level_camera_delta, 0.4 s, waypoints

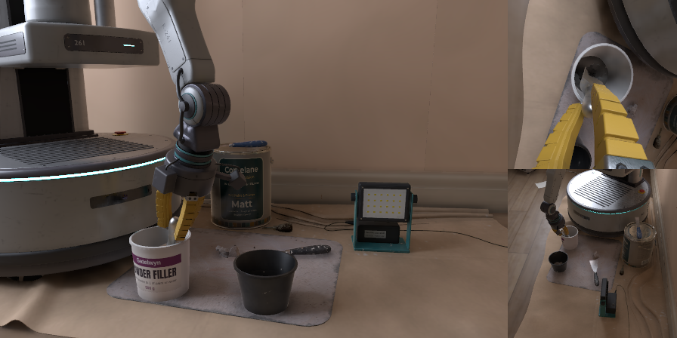R -145 265 709, -27 93 24, -33 -33 88, 21. Camera 402, 0 21 98, 100 1 0

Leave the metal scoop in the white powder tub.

R503504498500500500521
